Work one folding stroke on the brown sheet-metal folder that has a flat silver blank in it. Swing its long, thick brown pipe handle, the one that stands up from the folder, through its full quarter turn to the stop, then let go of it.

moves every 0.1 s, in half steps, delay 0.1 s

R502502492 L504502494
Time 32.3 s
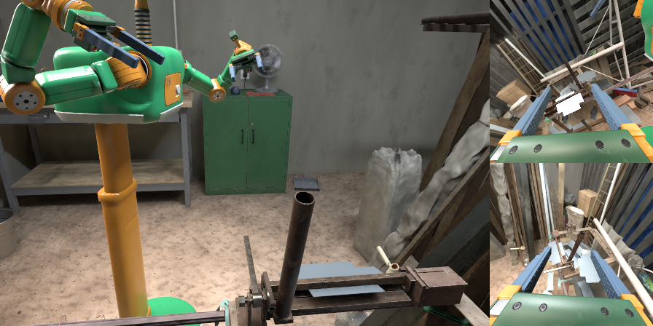C521 R459512400585546477474500404080e385531411 L503524505506528404408538505080e473548571

R500498492 L510510491
R504518494e490502509 L508522494e484524509
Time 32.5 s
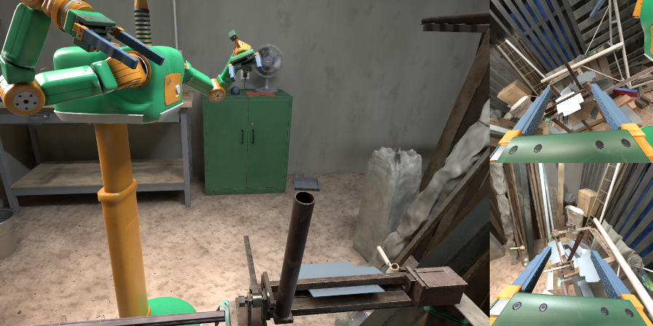C521 R458511400586546477474500404080e385531411 L504525505506528404407538505080e473548571

R504538494e490522509 L506538496e485540511
R504550494e492534506 L506548494e483548513
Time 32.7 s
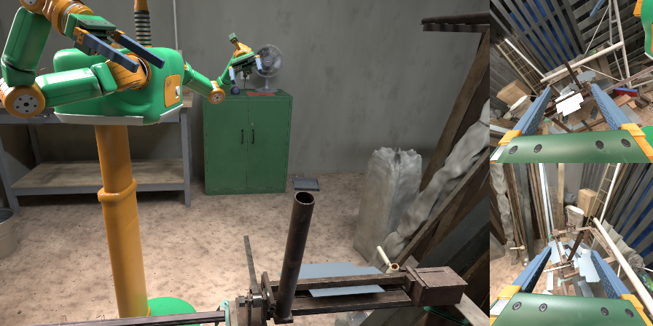C521 R459514400586546477474500404080e385533412 L504528505506528404407537505080e473550571

R504550494e492536506 L506550494e481548513
R502546494e492530506 L506544494e483546513
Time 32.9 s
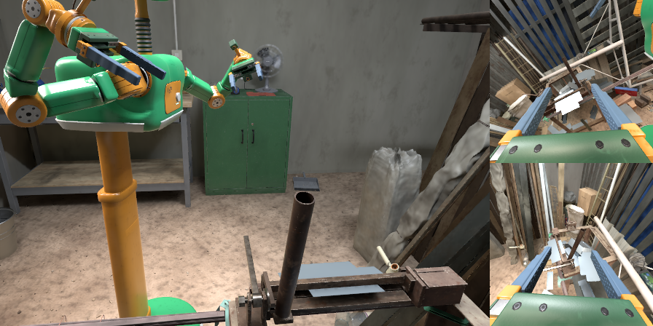C521 R459519400586546477474500403080e385538412 L504533505506528404407537505080e473555571

R500532492e494518500 L504532494e489538513
R500514492 L504516494e489520513
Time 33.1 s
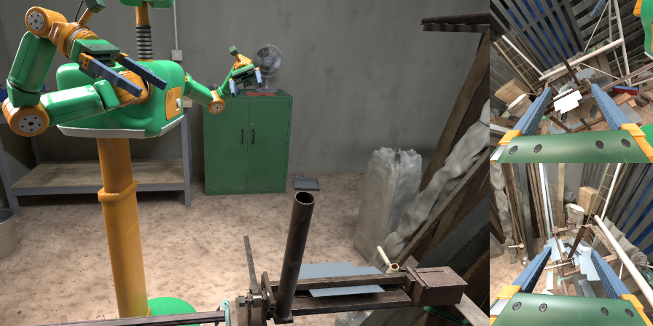C521 R459524400586546477474500404080e385543412 L504538505506528404407537505080e473560571

Le485508513
hold
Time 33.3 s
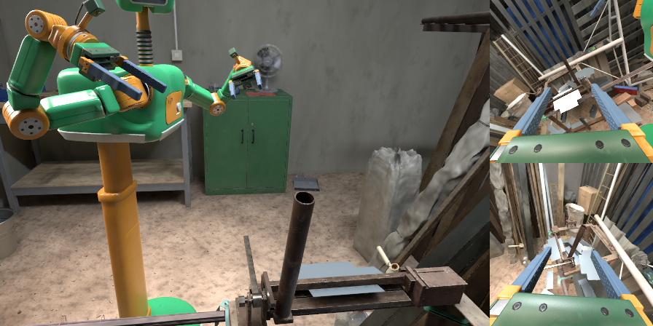C521 R459524400586546477474500403080e385544411 L504538505506528404407537505080e473562571

hold
R513512487502498498500e504496496
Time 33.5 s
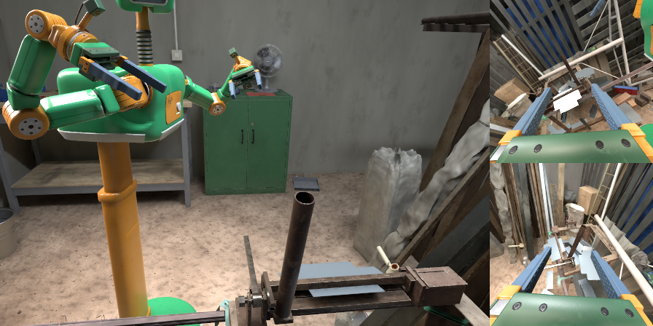C521 R459524400586546477474500403080e385544411 L504538505506528404407537505080e473562571

R527524479e515508485
R543534470504498496500e515514487
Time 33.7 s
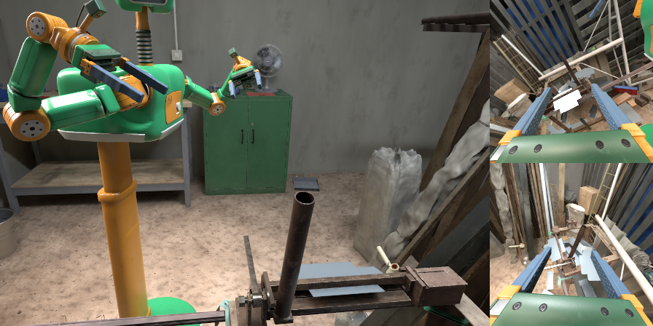C521 R461527399586546478475501403080e387547410 L504538505506528404407538505080e473562571

R556542463504496496500
R566550459506496496500
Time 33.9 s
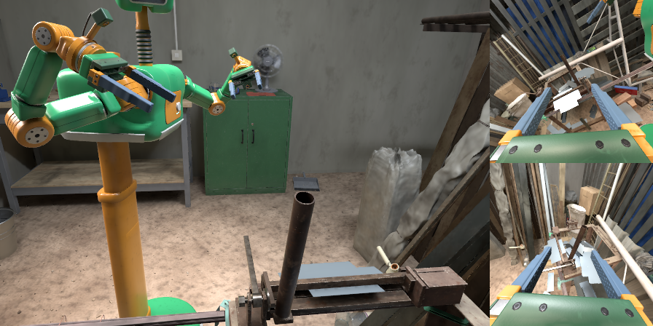C521 R467531395587545480476503403080e389549409 L504539505506528404407537505080e473562571

R572556456506496494500
R576556454506496494500
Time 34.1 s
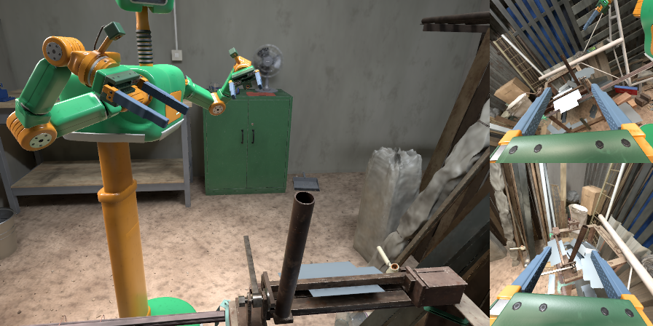C521 R473536392588544482477505403080e389550408 L504539505506528404407537505080e473562571

R578556452508494494500 L504502492
R578558452508494494500
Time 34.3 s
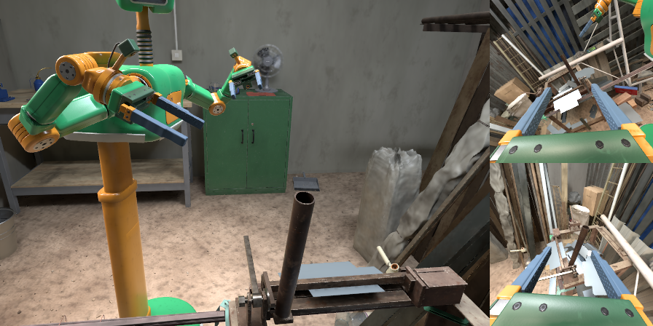C521 R481542387589543484479508402080e391550407 L504539505506528404407537505080e473562571

R578560452506496494500
R578560452506496496500
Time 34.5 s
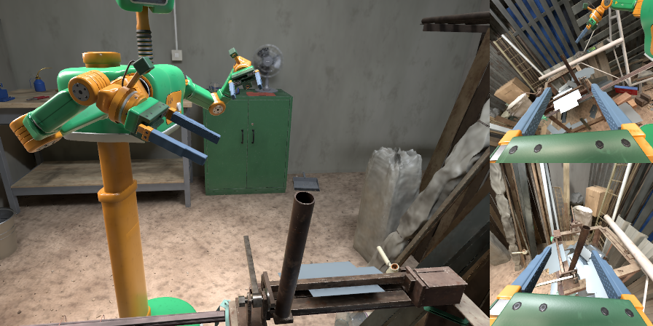C521 R490548383590541488482511402080e394550404 L504539505506528404407537505080e473562571

R580562452508496496500
R582564452510494495500
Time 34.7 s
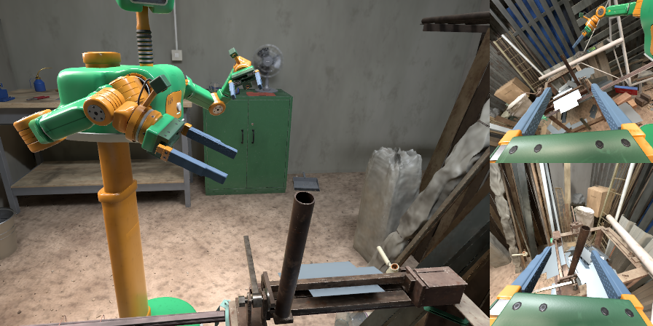C521 R498555378591540490484513402080e399548401 L504539505506528404407537505080e473562571

R582566452510494495500e561486471
R580566454508496498500e565482475
